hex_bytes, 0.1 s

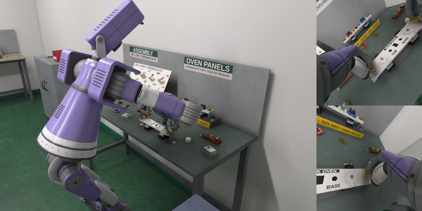R 67 624 1182, 0 100 0, 99 0 12, 13, tips 8 33 123, 25 61 125, 6 61 124, -10 43 56. L -92 624 1372, 0 100 1, -93 1 -37, 14, tips 23 -32 124, 24 -63 126, 5 -59 124, -10 -43 56. Base. Camera 1493, 0 37 93, 100 0 0

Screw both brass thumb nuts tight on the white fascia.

803803800800800800FE978B77483481484381A80183C818800800800800800800800800800FF686589A8408097A88207F97EC801800800800800800800
